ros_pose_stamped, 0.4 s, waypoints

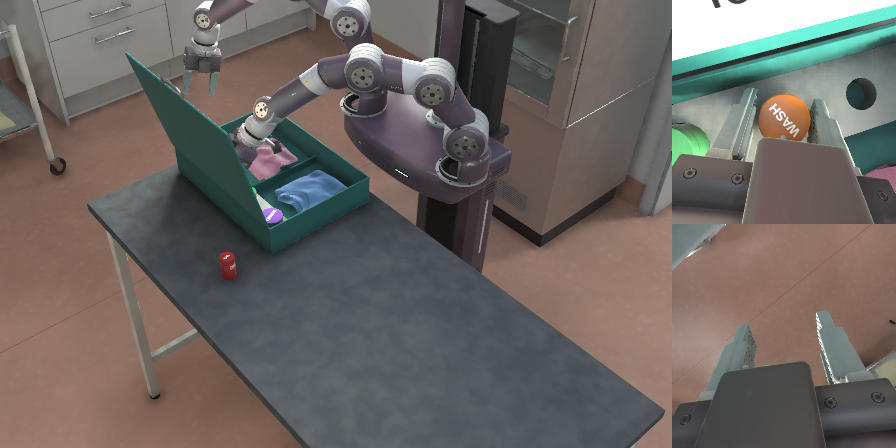R 386 -522 126, 20 -9 -98, 89 -40 22, 60. L 504 -229 58, 55 -26 -80, -43 -90 0, 50. Base. Camera 1283 1208 1317, -47 -58 -66, -78 63 0
right_pose: {position: {x: 0.3858, y: -0.5216, z: 0.1265}, orientation: {x: 0.836, y: 0.538, z: 0.059, w: 0.092}}
right_gripper: {position: 0.0604}
left_pose: {position: {x: 0.5040, y: -0.2291, z: 0.0579}, orientation: {x: 0.925, y: -0.207, z: 0.311, w: 0.070}}
left_gripper: {position: 0.0501}
base: {forward: 0.0000, left: 0.0000, turn_left: 0.000}

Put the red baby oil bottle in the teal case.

right_pose: {position: {x: 0.3858, y: -0.5217, z: 0.1265}, orientation: {x: 0.836, y: 0.538, z: 0.059, w: 0.092}}
left_pose: {position: {x: 0.4967, y: -0.2246, z: 0.0857}, orientation: {x: 0.925, y: -0.207, z: 0.311, w: 0.070}}
base: {forward: 0.0002, left: 0.0002, turn_left: 0.000}
